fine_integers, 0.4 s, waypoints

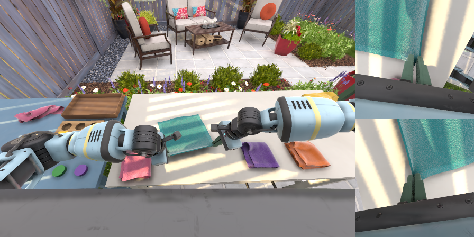R 421 -178 846, 9 27 -96, 97 20 15, 3. L 372 48 846, 19 -22 -96, -97 -18 -15, 7. Base. Head 0 52. Camera 162 0 1360, 62 0 -78, 0 -100 0
42103,-17796,84553,-18891,-23529,-4134,256,37178,4766,84643,23289,-19829,4516,739,0,0,0,-13,8990

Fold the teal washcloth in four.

36844,-18605,84388,-19805,-22707,-3869,322,33788,4357,84484,22407,-20451,4104,571,-13,0,0,13,8983
